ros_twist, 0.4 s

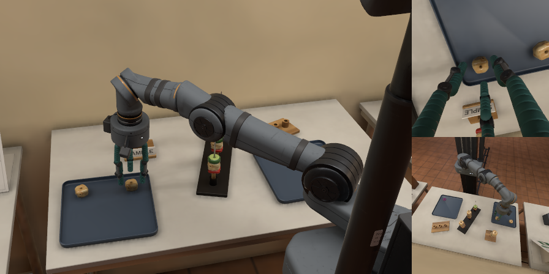R 572 467 55, 6 5 -100, -47 88 1, 53. Base. Camera -481 524 939, 79 -20 -58, -23 -97 2

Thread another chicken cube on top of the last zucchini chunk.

twist: {linear: {x: 0.004, y: 0.002, z: -0.065}, angular: {x: 0.02, y: -0.02, z: 0.00}}
gripper: {position: 0.053}
cmd_vel: {linear: {x: 0.000, y: 0.000}, angular: {z: 0.000}}
